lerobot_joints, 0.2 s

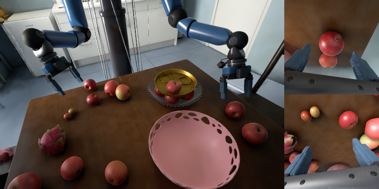R joints 29 -6 119 25 -104 -66, 413 -296 154, 30 30 -90, -71 71 0, 94. L joints 21 27 63 18 -66 -37, 665 378 93, 49 -11 -87, 21 98 0, 94. Torso joints 719. Base. Camera 1023 -126 544, -74 18 -65, 29 95 -6
{"right_j1.pos": 29.2, "right_j2.pos": -6.3, "right_j3.pos": 118.8, "right_j4.pos": 25.1, "right_j5.pos": -104.0, "right_j6.pos": -66.3, "right_grip.pos": 100, "left_j1.pos": 21.3, "left_j2.pos": 26.5, "left_j3.pos": 63.4, "left_j4.pos": 17.7, "left_j5.pos": -65.5, "left_j6.pos": -37.2, "left_grip.pos": 100, "t1.pos": 718.6, "forward.pos": 0.0, "left.pos": 0.0, "turn_left.pos": 0.0}

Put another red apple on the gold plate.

{"right_j1.pos": 29.2, "right_j2.pos": -6.3, "right_j3.pos": 118.8, "right_j4.pos": 25.1, "right_j5.pos": -104.0, "right_j6.pos": -66.2, "right_grip.pos": 100, "left_j1.pos": 20.2, "left_j2.pos": 30.8, "left_j3.pos": 50.8, "left_j4.pos": 18.6, "left_j5.pos": -57.3, "left_j6.pos": -39.0, "left_grip.pos": 95, "t1.pos": 718.6, "forward.pos": -0.1, "left.pos": 0.0, "turn_left.pos": 0.0}
